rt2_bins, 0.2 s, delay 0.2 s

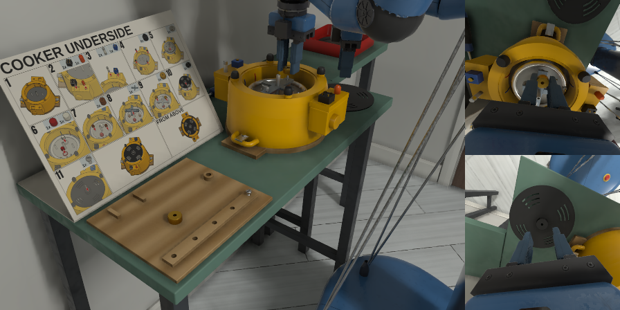R 320 -292 74, 0 0 -100, -34 94 0, 42. L 411 -97 136, 0 0 -100, -98 18 0, 23. Base. Camera 88 840 520, 38 -75 -54, -89 -45 0

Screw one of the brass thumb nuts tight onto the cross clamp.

0 128 128 128 128 128 128 142 128 128 123 128 128 128 255 128 128 128
